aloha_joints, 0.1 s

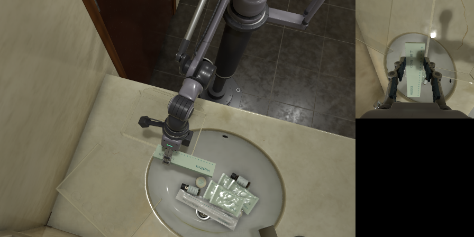R joints 12 35 124 1 72 -99, 581 -120 911, 31 -5 -95, -95 5 -32, 44. Camera 695 -62 1712, -27 -8 -96, -27 96 0
[0.211, 0.611, 2.160, 0.019, 1.249, -1.725, 0.42]

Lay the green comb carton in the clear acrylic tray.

[0.285, 0.590, 2.146, 0.010, 1.365, -1.790, 0.34]
